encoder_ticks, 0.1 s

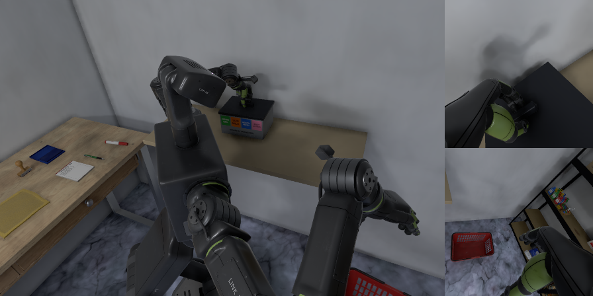R joints 130 84 -90 126 -88 92 -139, 362 -339 264, 1 0 -100, 100 0 1, 96, tips 15 -12 123, 21 106 124, 4 106 125, -13 107 122, -28 104 102. L joints 85 106 -74 126 62 -84 71, 336 516 137, 3 0 -100, -63 -77 -2, 19, tips 14 -30 124, 23 -64 125, 5 -64 125, -10 -43 56, -22 -41 51. Torso joints 406. Base. Camera 14 -645 797, 12 79 -60, 97 -23 -10
3530,3009,1026,3478,1047,3095,469,96,15,-12,123,21,106,124,4,106,125,-13,107,122,-28,104,102,3009,3249,1210,3478,2755,1092,2861,19,14,-30,124,23,-64,125,5,-64,125,-10,-43,56,-22,-41,51,406,0,0,2048

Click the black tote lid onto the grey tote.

3529,3009,1026,3478,1047,3095,469,96,15,-12,123,21,106,124,4,106,125,-13,107,122,-28,104,102,3009,3248,1208,3479,2754,1092,2862,25,14,-27,124,23,-66,125,6,-67,125,-10,-41,63,-21,-39,57,406,0,0,2048
